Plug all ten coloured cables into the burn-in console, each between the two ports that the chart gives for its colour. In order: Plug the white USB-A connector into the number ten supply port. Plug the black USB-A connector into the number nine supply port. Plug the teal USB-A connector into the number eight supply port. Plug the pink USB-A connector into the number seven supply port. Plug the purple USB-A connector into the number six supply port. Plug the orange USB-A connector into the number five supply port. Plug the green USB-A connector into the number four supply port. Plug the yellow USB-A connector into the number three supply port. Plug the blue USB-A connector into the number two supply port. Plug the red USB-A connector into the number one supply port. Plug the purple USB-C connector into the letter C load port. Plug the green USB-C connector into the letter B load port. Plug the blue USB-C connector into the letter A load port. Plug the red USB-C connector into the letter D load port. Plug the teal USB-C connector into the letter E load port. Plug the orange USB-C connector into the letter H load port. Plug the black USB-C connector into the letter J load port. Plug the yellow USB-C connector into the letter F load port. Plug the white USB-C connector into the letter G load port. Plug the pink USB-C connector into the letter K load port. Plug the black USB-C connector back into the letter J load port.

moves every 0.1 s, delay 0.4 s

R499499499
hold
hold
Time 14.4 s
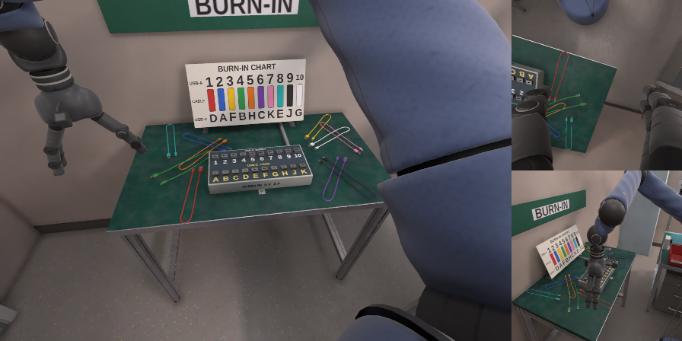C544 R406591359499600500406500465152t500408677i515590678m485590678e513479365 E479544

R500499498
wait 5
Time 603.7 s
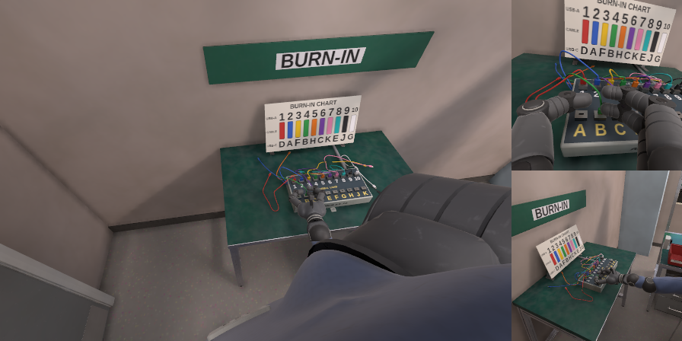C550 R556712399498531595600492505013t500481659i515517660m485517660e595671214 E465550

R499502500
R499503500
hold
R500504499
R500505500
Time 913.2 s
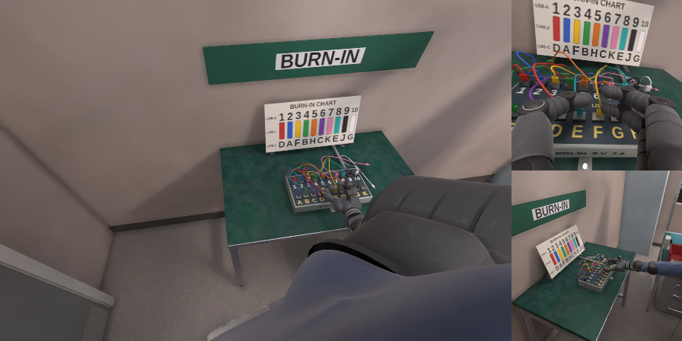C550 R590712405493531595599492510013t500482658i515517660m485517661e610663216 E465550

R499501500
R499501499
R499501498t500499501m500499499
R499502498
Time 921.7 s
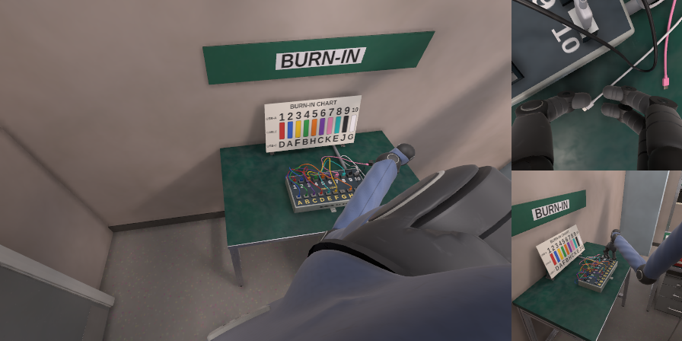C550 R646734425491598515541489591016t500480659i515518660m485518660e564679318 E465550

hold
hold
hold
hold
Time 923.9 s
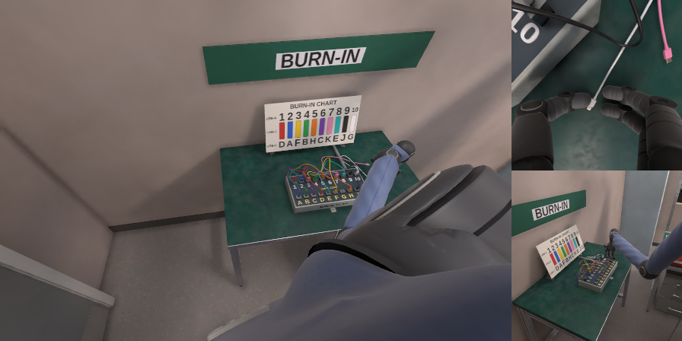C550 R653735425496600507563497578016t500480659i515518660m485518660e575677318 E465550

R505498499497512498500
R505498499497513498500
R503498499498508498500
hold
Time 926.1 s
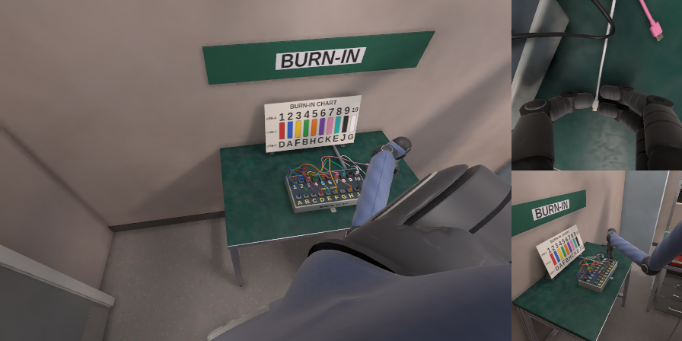C550 R654735426500600501579499561006t500485659i515513660m485513660e582675318 E465550

Ri500494499
Rt500502499i500499499m500498499
Rt500504498i500499498m500497499
Rt500505498
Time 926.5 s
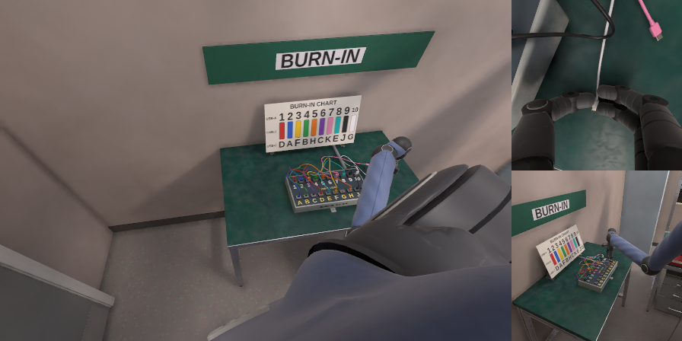C550 R654735426500600501579499561002t500485659i515508661m485511661e582675318 E465550

R500499499m500497499
hold
hold
Ri500498499m500496498
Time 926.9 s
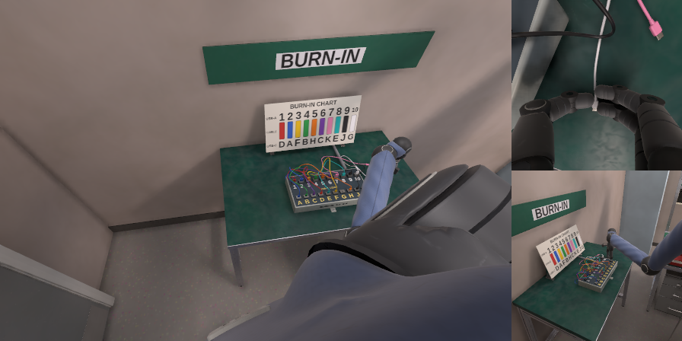C550 R654736426500600501579499561001t500485658i515506660m485511660e582675318 E465550

Rt500505498
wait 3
R500497499t500506496i500496498m500494497
R500495499t500507496m500493497
R500492499i500496498
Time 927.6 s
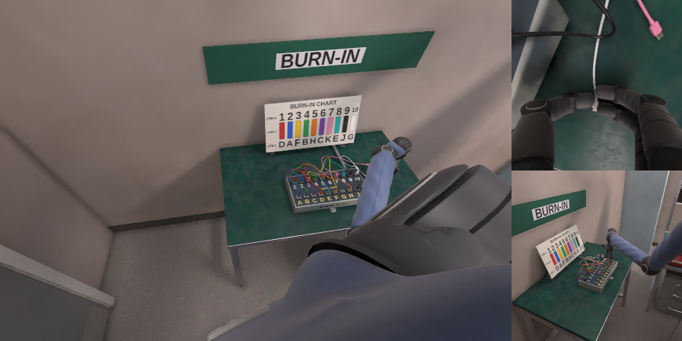C550 R654736426500600501579499561001t500486659i515506659m485511660e582675318 E465550

R500489499t500508496
R500485499
R500485498i500496498m500492497
R500490498
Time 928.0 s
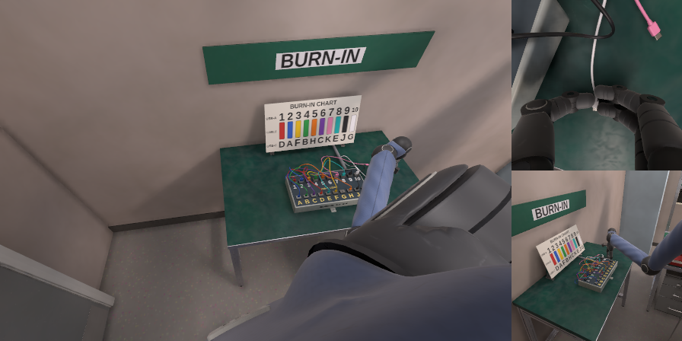C550 R654734426500600501579499561000t500486659i515505659m485512660e582675318 E465550

hold
hold
hold
R502497502
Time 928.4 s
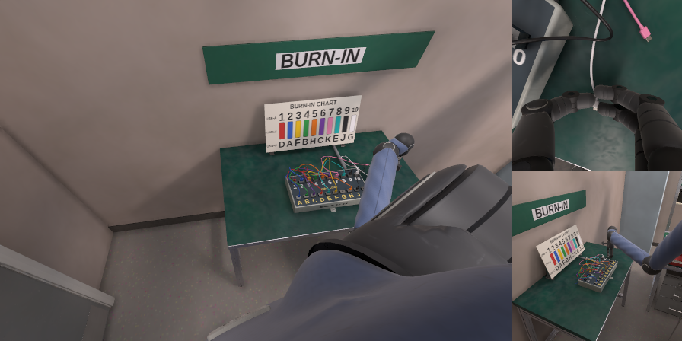C550 R654730426501600501579499561000t500486659i515504659m485512661e584675317 E465550

R506496505
R513493510
R519490514
R522480518
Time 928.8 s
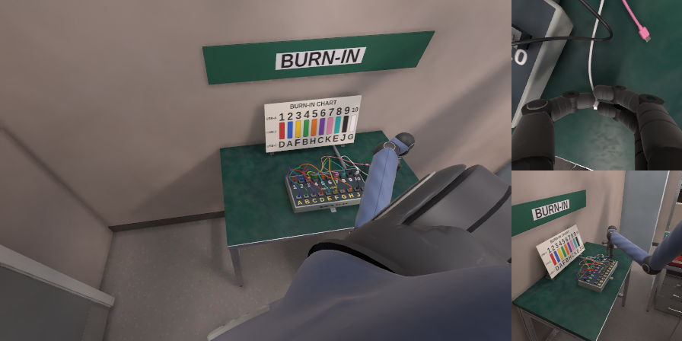C550 R654729426500600501579499561000t500486659i515504659m485512661e584674318 E465550

R520472517501501497500
R512464510504506487500
R502461501508512476500
R491465493514513471500e524511451
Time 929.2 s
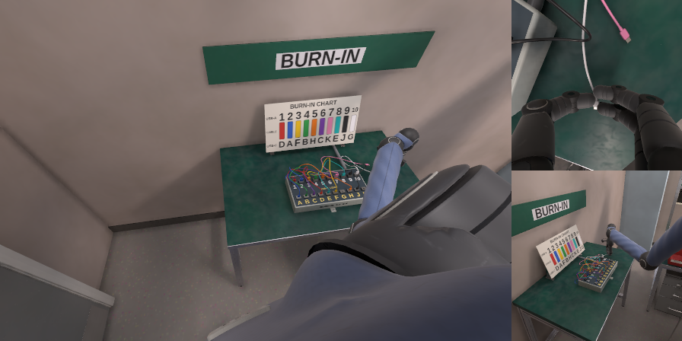C550 R661726432500600500579500561000t500486659i515504659m485512661e589669326 E465550

R485472488518511470500e523509452
R482480485521509472500e516509451
R482484485524506474500e494518447
R483486484527503475500e472525444
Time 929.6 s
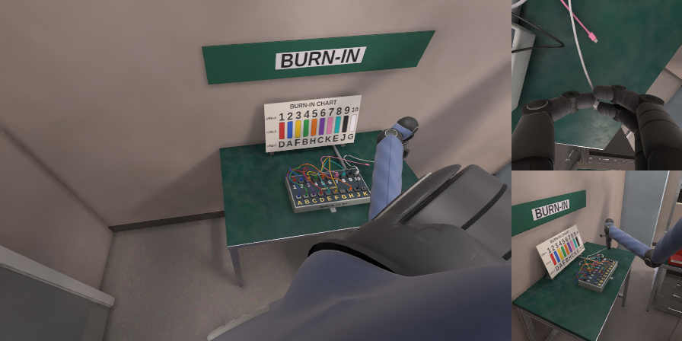C550 R664710435530595510582469548000t500486659i515504659m485512661e599670313 E465550

R483488483528500479500e462527436
R483489484528496483500e468521430
R484490484529493486500e480512429
R483491483530489491500e497501424
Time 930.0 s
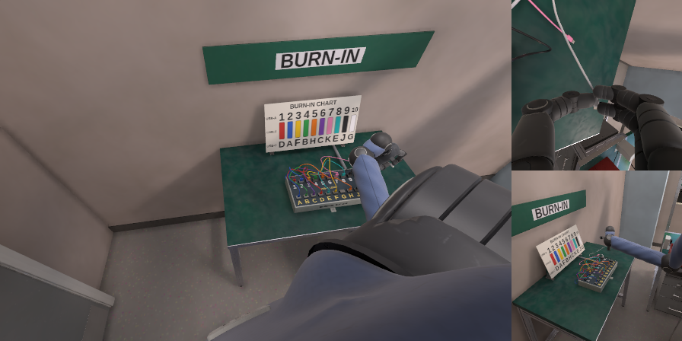C550 R658703430564569534566428522000t500486659i515504659m485512661e600677290 E465550

R482493482531484496500e511492422
R482493481530481500500e521484426
R480493480527478507500e530476432
R478494479523475513500e537470439
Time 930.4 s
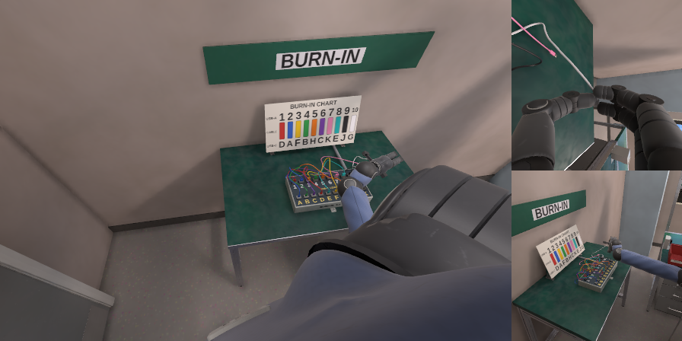C550 R652698425570537561550414494000t500487659i515504659m485512661e592682261 E465550

R475495478518473521500
R471495476511472529500
R468495476503473534500
R465497478497475536500
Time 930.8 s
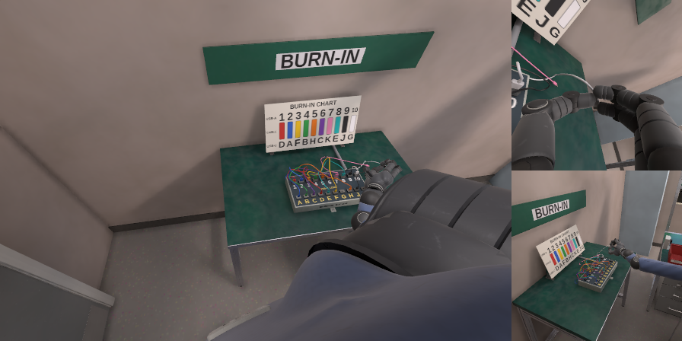C550 R642695419547513587562425478000t500487659i515504659m485512661e601674233 E465550

R462499482493479534500e545464488
R460502486491482530500
R459507489492487523500
R459513492495493512500
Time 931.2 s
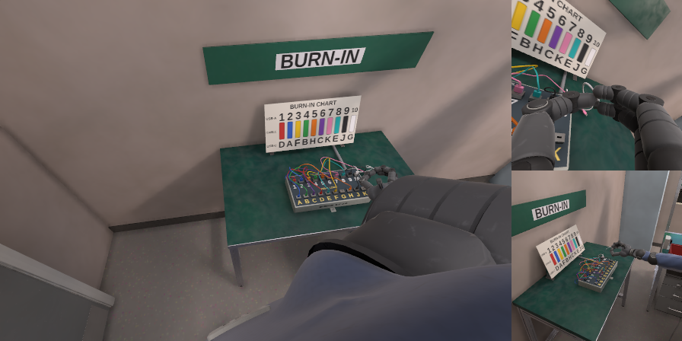C550 R628694411506518598593464501000t500487659i515504659m485512661e617659217 E465550

R462520495
R471527497500498500500
R481530498
R490527499
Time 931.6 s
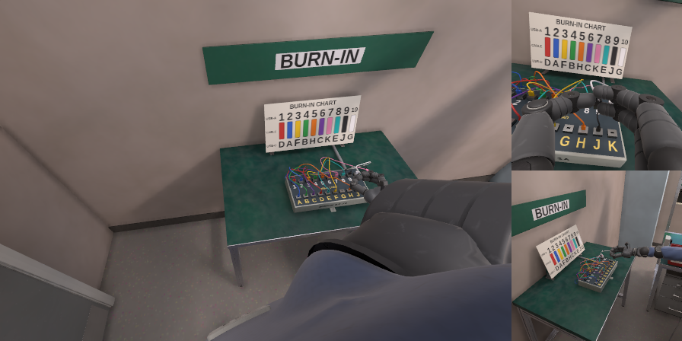C550 R610697405482526595598497520000t500487659i515504659m485512661e624653215 E465550

R495521499
R498513500
R498507500
hold
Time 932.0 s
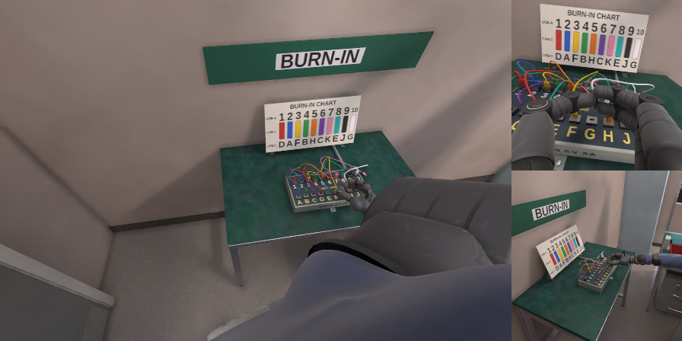C550 R602709405480526595598497521000t500487659i515504658m485512661e617659216 E465550

hold
hold
hold
hold
